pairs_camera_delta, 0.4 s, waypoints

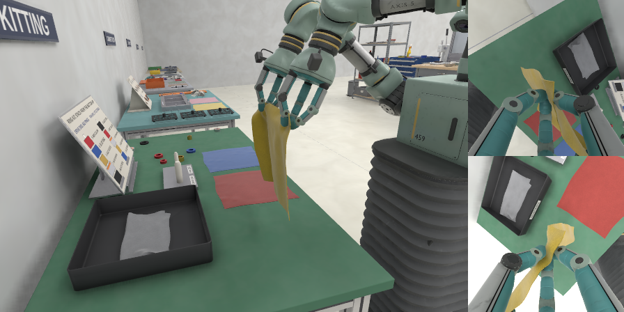R 83 -130 751, -37 90 25, 90 28 33, 0, tips 0 -7 148, 5 6 148, -7 6 149. L 120 -74 602, -37 90 24, -90 -28 -33, 0, tips 0 9 147, 6 -3 147, -5 -4 147. Base. Camera 481, -5 -93 -37

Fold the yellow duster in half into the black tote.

R: position x=+0 y=-1 z=+0 rotation rx=+0.0 ry=-0.1 rz=+0.1 grip=+19 thumb thumb_x=+0 thumb_y=+21 thumb_z=-13 index index_x=-21 index_y=-15 index_z=-17 middle middle_x=+24 middle_y=-17 middle_z=-19 | L: position x=+1 y=-1 z=+0 rotation rx=+0.0 ry=+0.0 rz=-0.1 grip=+16 thumb thumb_x=+0 thumb_y=-18 thumb_z=-10 index index_x=-23 index_y=+13 index_z=-17 middle middle_x=+22 middle_y=+14 middle_z=-16 | base forward=+86 left=-36 turn_left=+0.2
